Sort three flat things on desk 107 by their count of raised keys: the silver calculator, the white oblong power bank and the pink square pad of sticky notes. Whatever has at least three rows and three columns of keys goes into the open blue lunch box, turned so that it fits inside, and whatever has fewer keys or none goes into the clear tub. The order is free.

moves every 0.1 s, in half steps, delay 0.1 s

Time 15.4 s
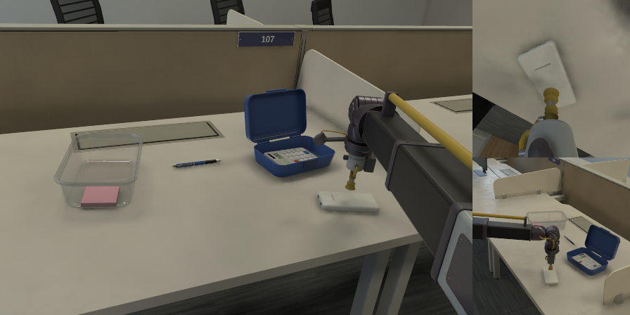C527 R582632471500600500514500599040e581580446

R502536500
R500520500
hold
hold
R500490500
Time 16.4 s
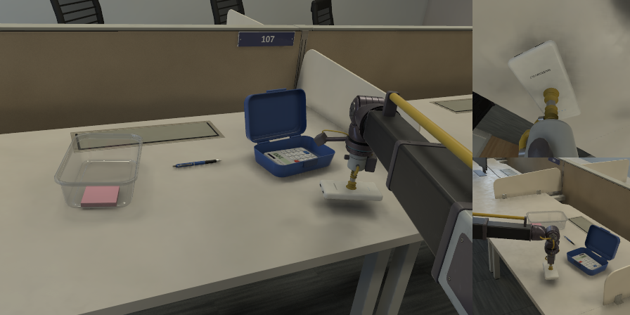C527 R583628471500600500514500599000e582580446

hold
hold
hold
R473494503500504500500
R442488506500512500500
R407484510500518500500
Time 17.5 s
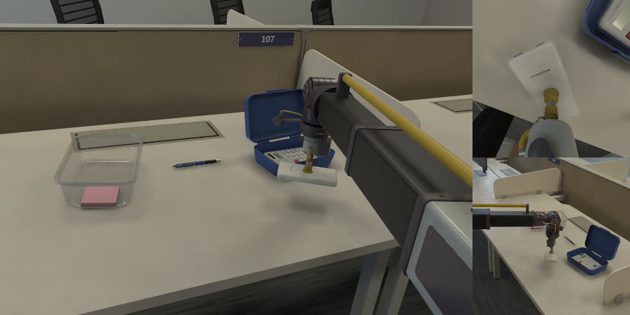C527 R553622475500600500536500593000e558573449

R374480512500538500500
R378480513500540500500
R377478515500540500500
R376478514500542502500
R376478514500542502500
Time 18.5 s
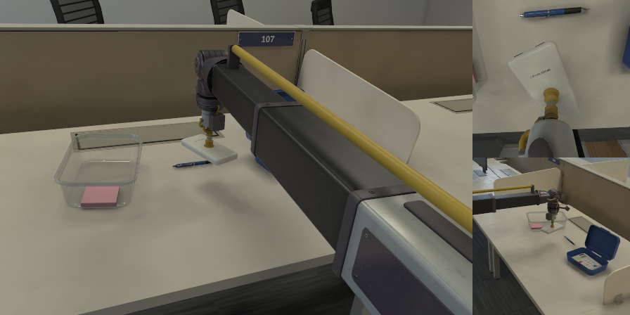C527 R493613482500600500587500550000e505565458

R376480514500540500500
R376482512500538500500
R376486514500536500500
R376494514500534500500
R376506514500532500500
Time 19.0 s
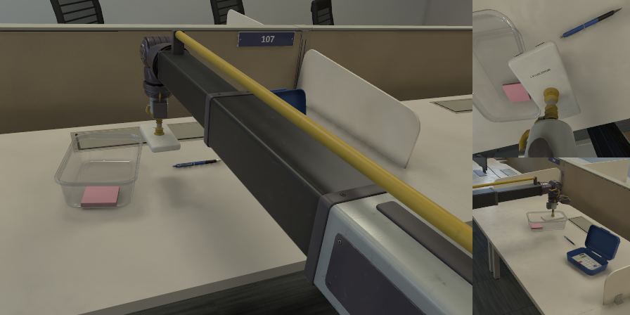C527 R463609485501600500598500520000e477562462

R380522513502528502500
R390544511502524502500
R403566509500520500500
R430588508500514500500
R457596504500510500500
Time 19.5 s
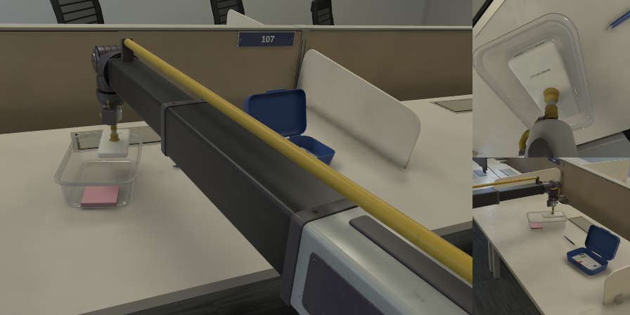C527 R437619488500600500600500499000e451568466

R481584503
R494566499
R500546500
R502534498500500500530
R500518500
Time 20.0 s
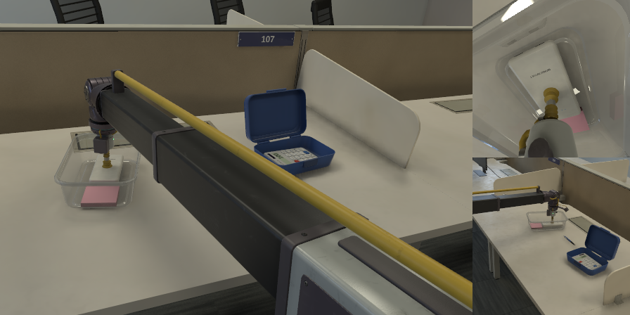C527 R433636489500600500600500496000e446585467

hold
hold
hold
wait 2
R500484500
R500464500
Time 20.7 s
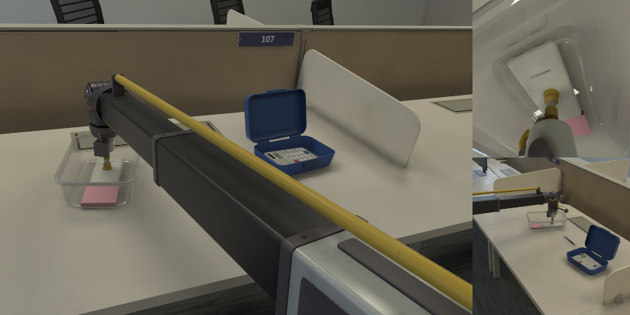C527 R433638489500600500600500496040e446587467

R500432500
R500408500
R500390500
R500384500
R500384500
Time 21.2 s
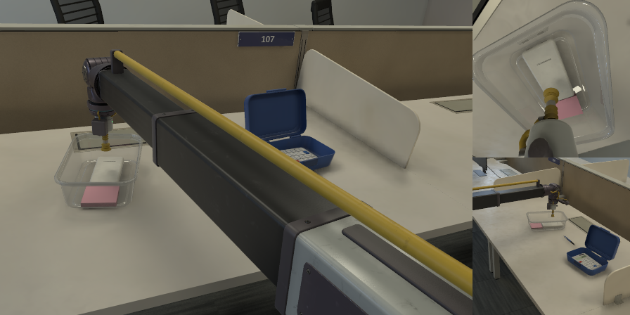C527 R433621489500600500600500496040e446572467

R500390500
R500408500
R500434500
R500464500
hold
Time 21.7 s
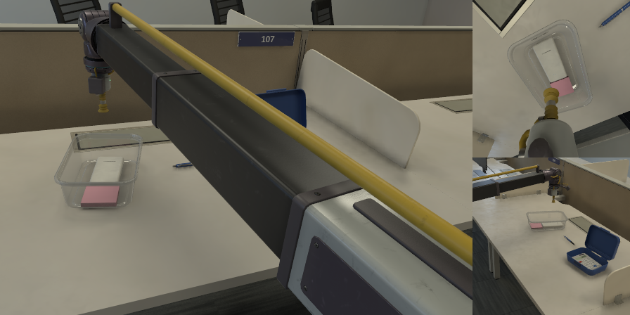C527 R433598489500600500600500496040e446551467

hold
hold
hold
hold
hold
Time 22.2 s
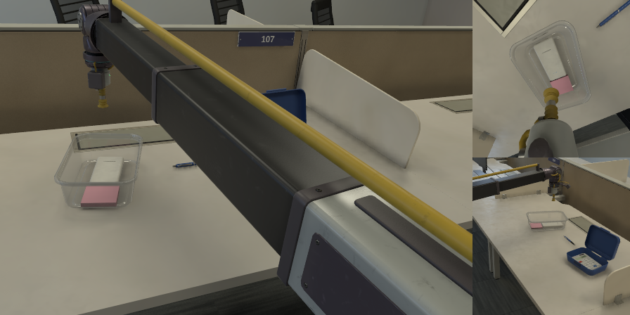C527 R433596489500600500600500496040e446549467

hold
hold
hold
hold
hold
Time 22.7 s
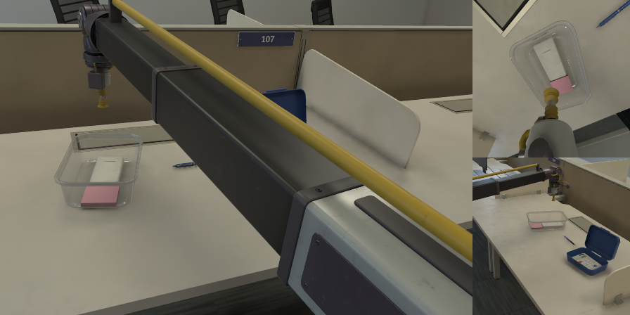C527 R433596489500600500600500496040e446549467

done
